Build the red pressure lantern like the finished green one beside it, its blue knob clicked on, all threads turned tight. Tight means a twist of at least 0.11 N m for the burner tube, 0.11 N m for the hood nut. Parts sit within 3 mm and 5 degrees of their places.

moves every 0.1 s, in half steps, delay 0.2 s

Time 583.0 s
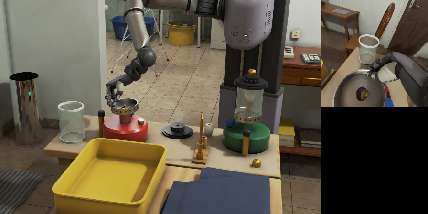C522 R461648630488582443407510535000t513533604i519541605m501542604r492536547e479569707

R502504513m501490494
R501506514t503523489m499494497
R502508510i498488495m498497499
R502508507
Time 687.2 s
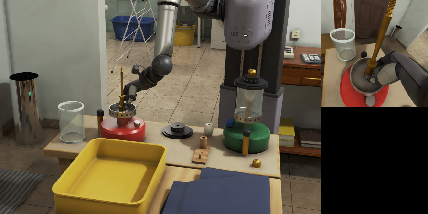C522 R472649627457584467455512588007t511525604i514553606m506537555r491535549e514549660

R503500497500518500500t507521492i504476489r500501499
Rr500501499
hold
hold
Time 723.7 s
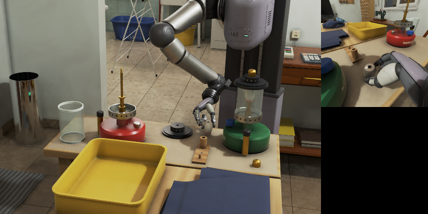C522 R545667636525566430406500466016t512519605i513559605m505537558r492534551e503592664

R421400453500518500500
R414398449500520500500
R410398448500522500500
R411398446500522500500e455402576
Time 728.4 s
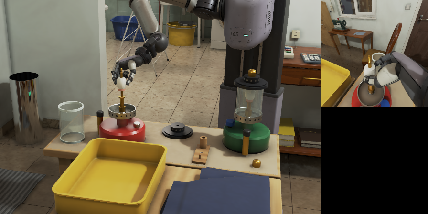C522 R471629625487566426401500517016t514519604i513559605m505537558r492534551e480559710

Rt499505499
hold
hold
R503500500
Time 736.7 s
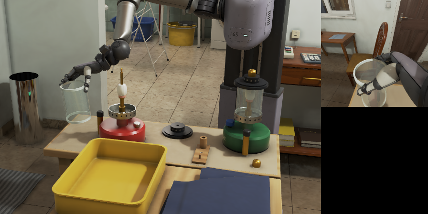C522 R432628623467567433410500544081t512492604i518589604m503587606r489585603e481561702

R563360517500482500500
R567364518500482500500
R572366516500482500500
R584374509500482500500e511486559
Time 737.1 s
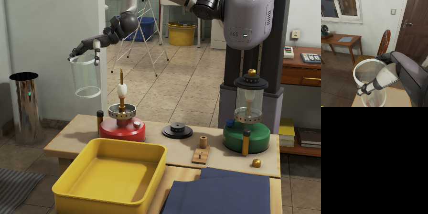C522 R441605625474567431406500535081t512492604i518589604m503586606r489585603e482552715

R596386501500482500500e508494542
R613408492500480500500e505494521
R620440484500482500500
R600502485500486500500t501512503
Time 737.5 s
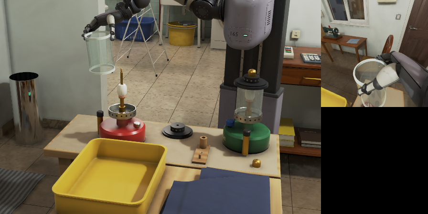C522 R454586626481567428403500526081t512492604i518589604m503586606r490585603e483549725

R570564488500490500500
R539614492
R520636496
R508640500
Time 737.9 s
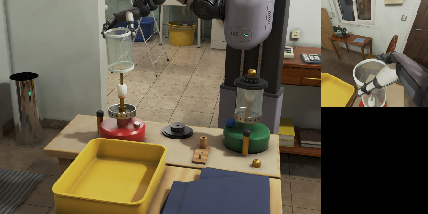C522 R470590624486567427402500518081t512490603i518589604m503587606r490585603e483549723

R507630501
R506608503
R504582501
R503548503
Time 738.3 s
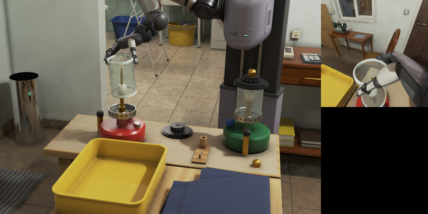C522 R471612623487567427402500517081t512490603i518589604m503587606r490585603e481553717

hold
hold
hold
R503498500
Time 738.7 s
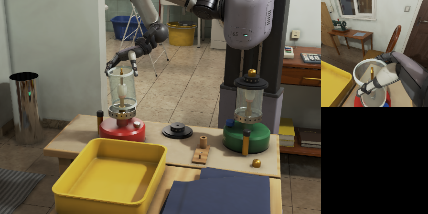C522 R471618624487567427402500517081t512490603i518589604m503587606r490585603e481554714

Rt500513503i499493502r501497500
R503498500
R503502500497500503500
R504504501495500509500
R504508501492500512500m501493500r500495501
R504510501491500513500
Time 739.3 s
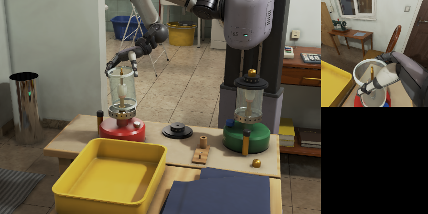C522 R471618624487567427402499517081t512491604i517589604m503587606r490585602e481555714

R504514501492500512500
R504518501495500509500
R503520503
R503522503
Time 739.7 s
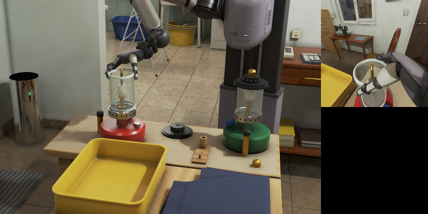C522 R471620624482562424402494518081t512491604i517589604m503586606r489585603e480557711

R501520501499500501500
R503520500
hold
R504506501t499512503r501496501
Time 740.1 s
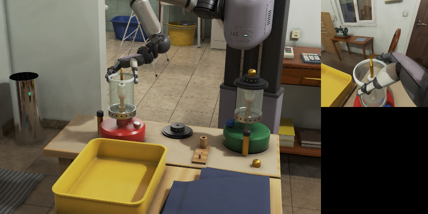C522 R471624624482561423402492518081t512491604i517589604m503586606r489584603e480558710

hold
hold
Rt497513503r500497500
hold
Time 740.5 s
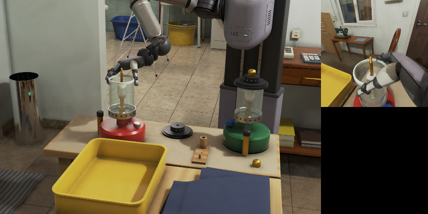C522 R471625624481561423402492518081t513490603i517589604m504587606r490585602e480558709

R501498499
hold
hold
hold
R503498500t498512503i499494502r501496501
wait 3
Rm501494501
R501502499t499505501i500497501m500497500r500498500
R501504499500498500500t500499500i500501500m500500499r500501500
Rt500498499i500502499m500502500r500502500
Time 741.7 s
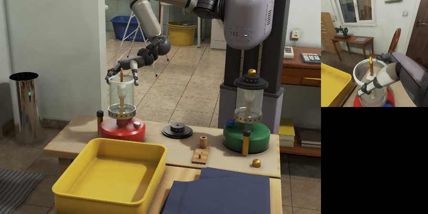C522 R471625624481561423402492518081t512490603i517590604m503587606r490585603e480558709

R503504500500500500500t500497499i500503498m500503500r500503500
Rt500496498i499504497m500504499r500504499
R503498500500500500500t500492496i500508495m500508496r500510495
R502486504t501494497i500506497m500508496
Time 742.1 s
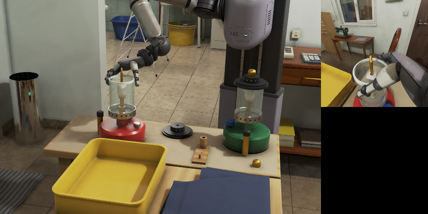C522 R471626624482561423402492517081t512487602i518593602m503590605r490588602e480558709

R505472510i500502499r500507496
R505456518500502500500t500499499
R507442522t500500499
R508434527
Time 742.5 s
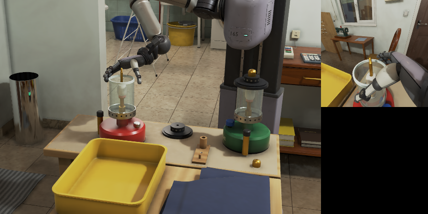C522 R471622625482561423402492517081t513481599i517598599m503598601r490597597e480557712

R510432525
R510442522
R508454518
R506472511
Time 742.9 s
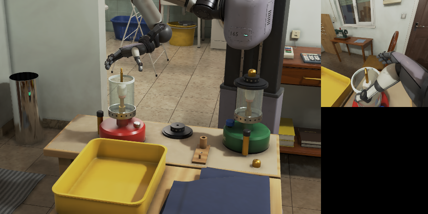C522 R472612629481561423402492518081t513482599i517597599m503598601r490598597e481556721

hold
hold
hold
R501498499
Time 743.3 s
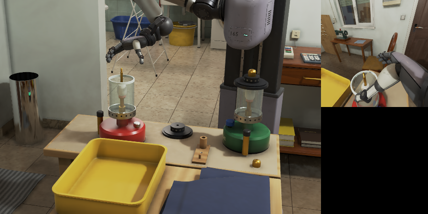C522 R473609631481561423402492518081t513482598i517597599m503598601r490598597e481557724

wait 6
Rm500499500
Rt500502502i499498502m500485501r500493502
Rt500504503i497495503m500456491r500465501
Rt500507504i496492504m501447474r501441480
Rt500507503m502458463r502448462
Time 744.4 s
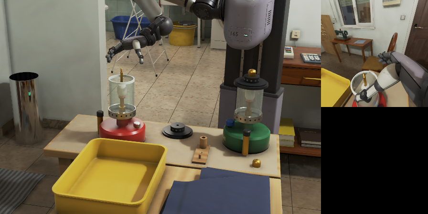C522 R473609631481561423402492518081t513483600i516596601m503579602r489586600e481557724

Rm502480471r502472459
Rm501494485r501493476
Rm500498494
Rr500500497
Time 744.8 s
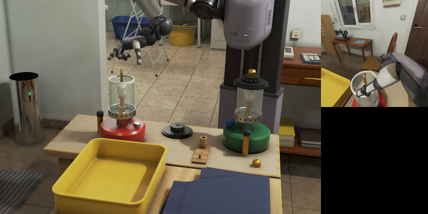C522 R473609631481561423402492518062t512490603i513590604m505537566r491534561e481557724

R511492491500498500500t500510502i499492502
R527480479i499488502r500500499
R554476465501496499500t500509501i499492501
R583480451503494497500i500496500
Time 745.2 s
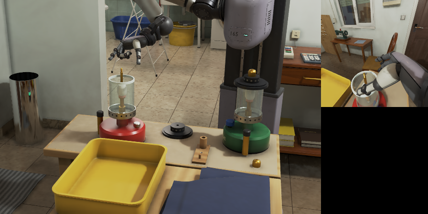C522 R474608630482561423402493517050t513496605i513582606m505536562r491534556e481555723

R601508446503492497500t500502500
R607546451503490497500t500507501i500493501m500500498r500500498
R603582467504490496500t500502500i500499500m501500500r500500499
R594604486504490496500t500506500i500495500m500500499r500500499e513534385
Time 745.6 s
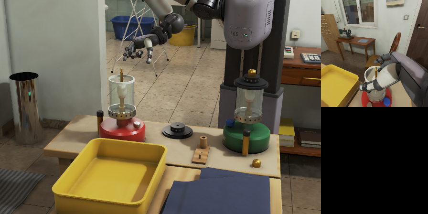C522 R485607623485562423401493514044t513501605i512578606m505536562r491534556e483549713

R585616510504490496500t501508500i501493500m500500497r500500498
R575620533501490496500t500497499i500502499m500500501r500500501
R568620553501492496500
R560616568504492496500
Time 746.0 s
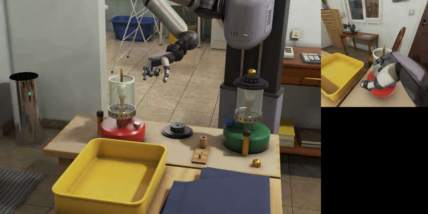C522 R502626622490564424400495509033t513508605i513571606m505536560r491534554e486554690

R555614577504492496500i500503500
R551612581503492497500t500498500
R549610583503492497500
R549606580503492497500
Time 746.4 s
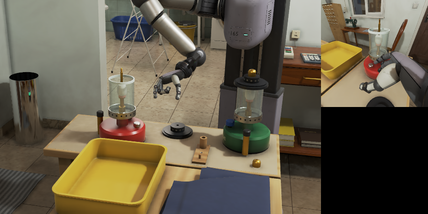C522 R510645633495566425400497504043t513501604i512578605m505536563r491534555e487567681

R544594570503492497500
R537576558503494497500
R525554541
hold
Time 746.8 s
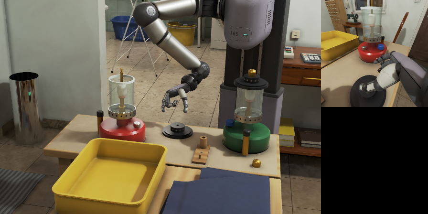C522 R517661645499567425400499500044t513501604i513578605m505536563r491534555e490583676

hold
hold
R503500500
hold
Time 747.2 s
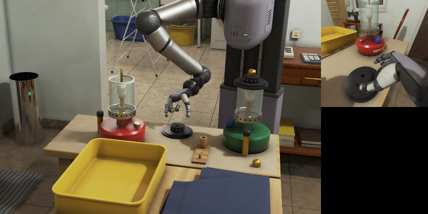C522 R519665648500567426400500500044t513501604i513578605m505536563r491534555e491587676

hold
R502510491t500504501i500497501
R502522483t500509501i500492501m500500498r500500498
R502532474t500503500i500498500m500500499r500499500
R501534472t500505500i500495500m500500499r500500499
R502532474t500496499i500503499m500500501r500500501
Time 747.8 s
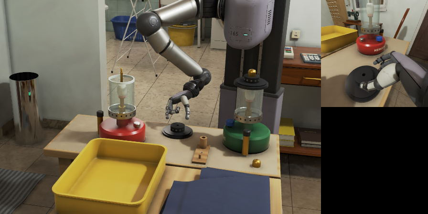C522 R519667646500567426400499500036t513506605i513573606m505536561r491534554e492588675

R502528477501500499500t500496500
R502520486
Ri500502500
hold
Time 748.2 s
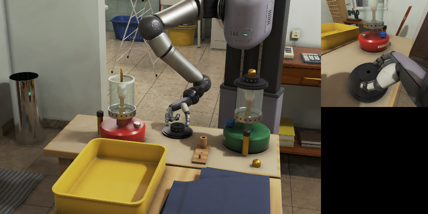C522 R519672642500567426400500500040t513503605i513575605m505536562r491534555e494591673

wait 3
Rt500504500i500495500
hold
Ri500495500
Rt500503500i500495500
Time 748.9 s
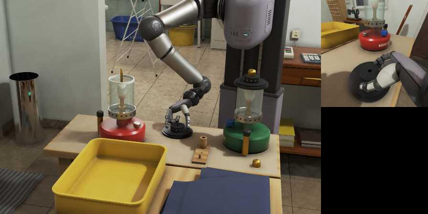C522 R519673641500567426400500500039t513504605i513574605m505536562r491534555e494591673

Rt500503500i500495500
Rt500503500i500495500
Rt500499500i500499500
Rt500503500i500496500
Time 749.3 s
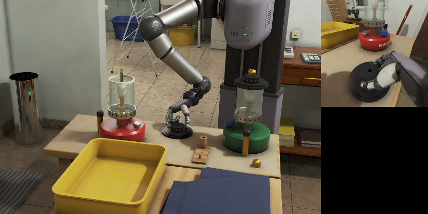C522 R519673641500567426400500500033t513507605i512568605m505536562r491534555e494591673

Rt500508499i501491499m500500498r500500498
Rt500512499i501489498m500500497
Ri501489499r500500497
Rt501513499i501487498m500500497
Rm500500497r500500498
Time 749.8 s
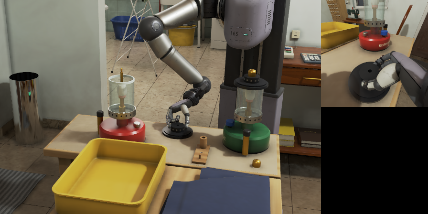C522 R519673641500567426400500500031t513508604i512566605m505536559r491534552e494591673

Rr500500498
Rm500500497r500500498
hold
Rm500500498r500501498
R501488499m500500498r500501498
R501470499
R495446490
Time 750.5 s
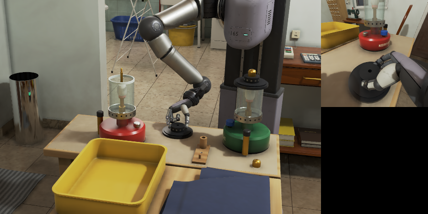C522 R519673641500567426400500500031t513508604i512566605m505536555r491534549e494591673

R488422478499502501500m500501499r500501498
R476406462499504501500
R466396448500506500500
R460392437500506500500
